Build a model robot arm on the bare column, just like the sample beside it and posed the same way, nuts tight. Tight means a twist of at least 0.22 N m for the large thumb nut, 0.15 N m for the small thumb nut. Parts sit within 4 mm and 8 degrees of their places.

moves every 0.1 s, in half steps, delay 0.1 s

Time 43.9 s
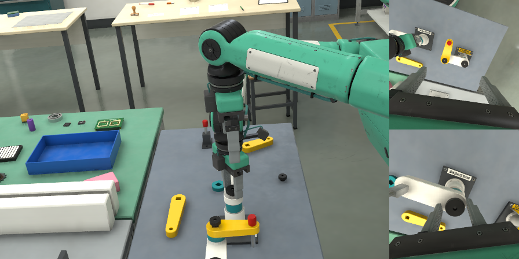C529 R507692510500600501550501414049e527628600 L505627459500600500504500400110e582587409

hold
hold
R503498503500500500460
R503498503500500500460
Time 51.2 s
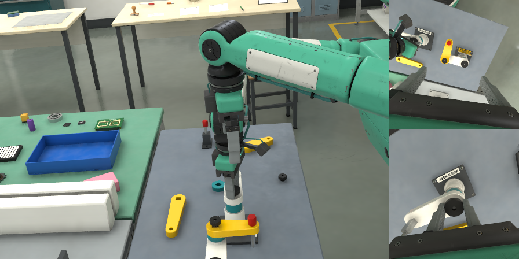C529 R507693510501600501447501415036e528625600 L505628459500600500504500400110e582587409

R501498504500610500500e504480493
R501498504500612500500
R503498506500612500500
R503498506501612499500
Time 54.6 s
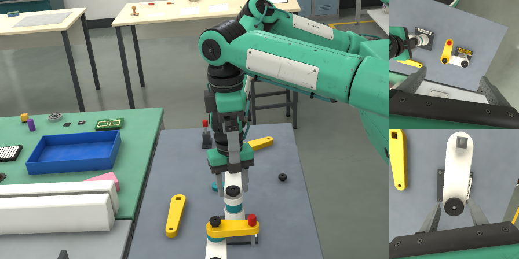C529 R507690510500600501598499521062e538598591 L505628459500600500504500400110e582587409

R504412504499482501500
R501412518500478500500
R496432540500478500500
R490470571500478500500
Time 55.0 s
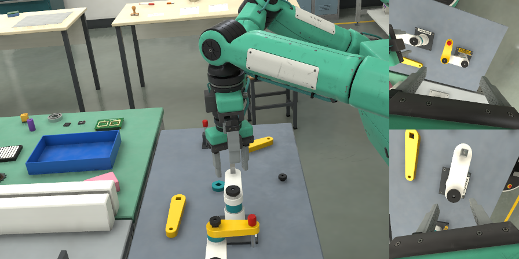C529 R507673513500600500594500534062e541591598 L505627459500600500504500400110e582587409

R484502599500478500500
R481522616499478499500
R481528621500478500500
R484532621500478500500
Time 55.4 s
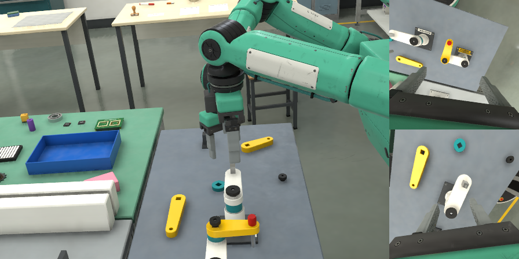C529 R503674535500600500587500550062e541594619 L505628460500600500504500400110e582587409

R485534617500478500500e511524589
R485542603501478501500
R487550579501478501500
R493566548500478500500
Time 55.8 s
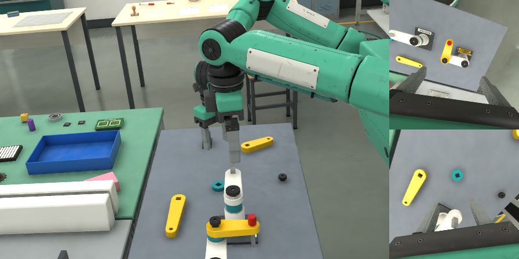C529 R499683558500600499577501564062e544600637 L505627460500600500504500400110e582587409

R498578521501478499500
R500586506501478501500
R500586500501478501500
R503584500500480500500
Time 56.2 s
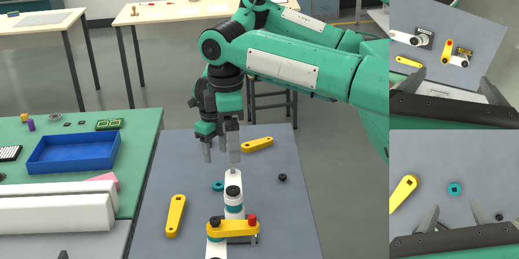C529 R498701563500600500565500576062e539610637 L505628459500600500504500400110e582587409

R501578501499482501500
R501558501499486501500e486532491
R501536501500490500500e490518490
R501514501
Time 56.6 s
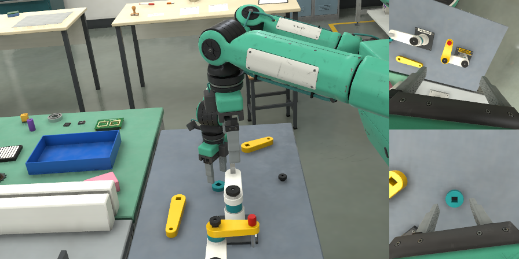C529 R498716563500600500554500584062e536617636 L505628460500600500504500400110e582587409

hold
hold
R506514500
R507528499
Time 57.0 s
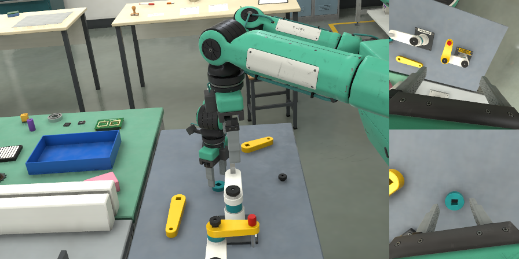C529 R498718563500600500554500584062e536618635 L505627460500600500504500400110e582587409

R506530500
R501524501
R501514501
hold
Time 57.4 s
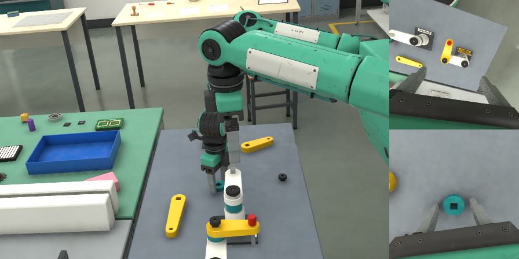C529 R499724562501600500554500584062e535621634 L505628460500600500504500400110e582587409

hold
hold
R501498501500500503460
R501498501501500501460
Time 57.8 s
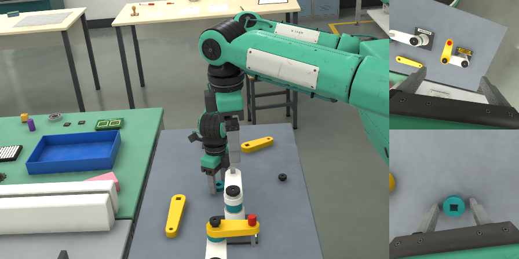C529 R499724562500600500553500585058e535621634 L505627460500600500504500400110e582587409

R503498500500500500460
R503498500500500500460
R501496501500500500490
R501484501500500500490
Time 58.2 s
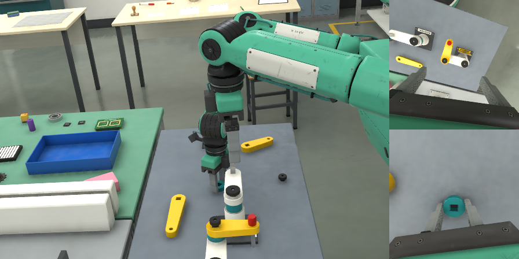C529 R499724562500600500553500585042e534620634 L505627460500600500504500400110e582587409

R501464501500500500490
R504436501
R504410501
R503396500
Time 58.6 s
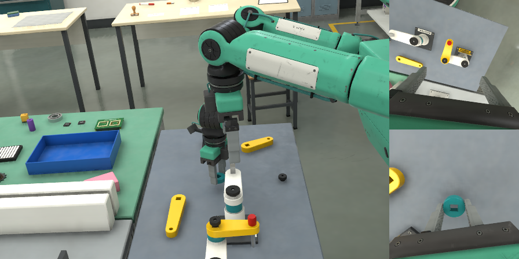C529 R499711562500600500554500584042e537614637 L505627460500600500504500400110e582587409

R503390500e524450510
R504388499499498499500e525450506
R507392493499494499500
R513408471500482500500
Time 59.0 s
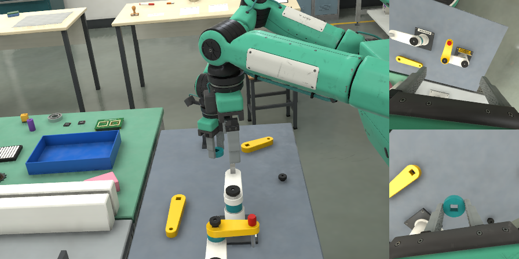C529 R499687561500600499552500586042e543603639 L505628460500600500504500400110e582587409

R521424447500468500500
R531448420501452499500
R537466403500440500500
R534490414500440500500
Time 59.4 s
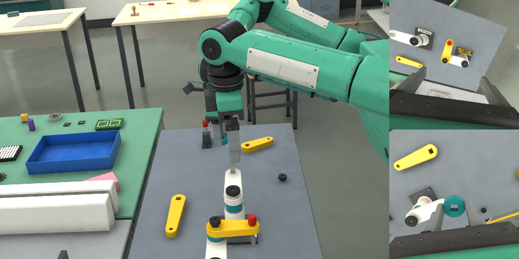C529 R505675545500600500520500598042e541599629 L505627460500600500504500400110e582587409

R527506438500444500500e480512453
R516518468500458500500e484514471
R507520490499474501500
R503512500497488500500
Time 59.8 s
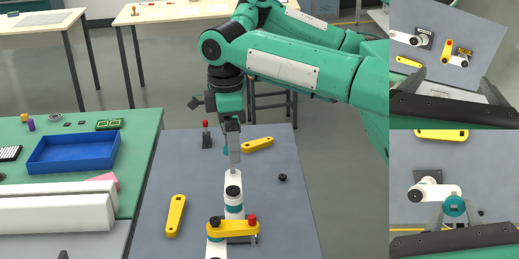C529 R509678536500600501487500599042e538601622 L505627459500600500504500400110e582587409

hold
hold
hold
R503512503501500501500
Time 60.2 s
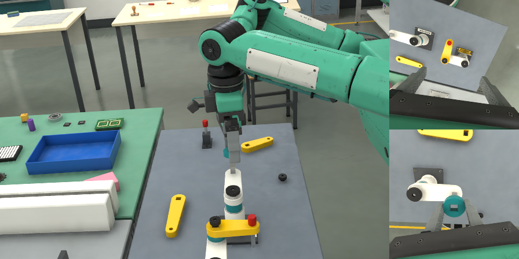C529 R509679536501600500486500599042e538602622 L505628459500600500504500400110e582587409

R503526503
R503532503
R503530503
R504530501
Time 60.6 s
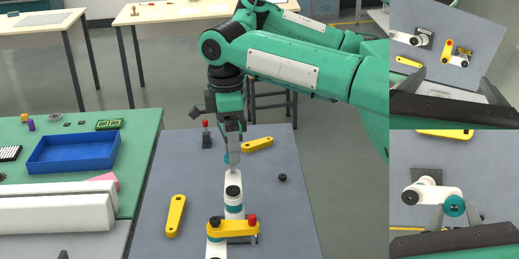C529 R509685536500600500486500599042e536605622 L505628459500600500504500400110e582587409

R503528503
R501526501
R501524501
R501520501
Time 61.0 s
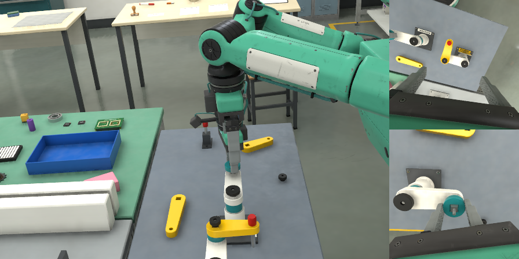C529 R509691536500600500486500599042e535608621 L505627459500600500504500400110e582587409

R501514501
R501506501
hold
hold
R501500501500500500519
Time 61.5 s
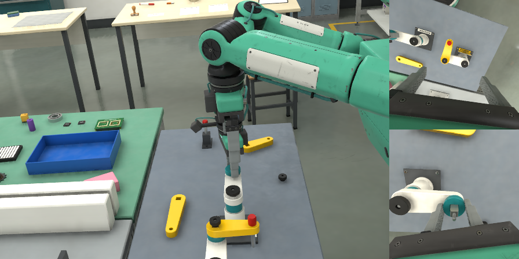C529 R509693536500600500486500599042e534609621 L505627459500600500504500400110e582587409

hold
hold
hold
hold
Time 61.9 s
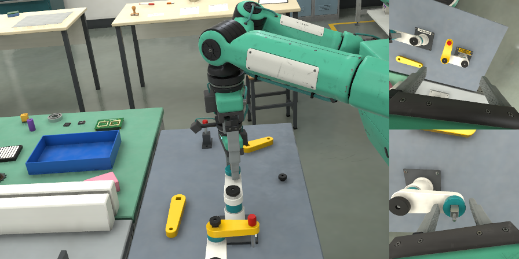C529 R509693536500600500486500599061e534609621 L505628459500600500504500400110e582587409

hold
R503478503
R503456503500498500500
R503426503500496500500
R503404503500494500500e521458505
